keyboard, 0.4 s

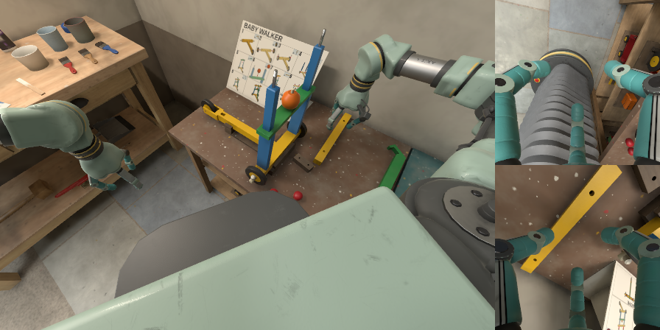R 334 505 486, 0 100 -1, -90 0 43, 62, tips 0 -39 146, 34 19 146, -34 19 146. L -360 499 249, 0 100 0, -3 0 100, 70, tips 0 43 147, 37 -21 146, -36 -21 147. Base. Camera 648, 0 86 51, 100 0 0

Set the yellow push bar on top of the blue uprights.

R> d22 f52 w25 e7
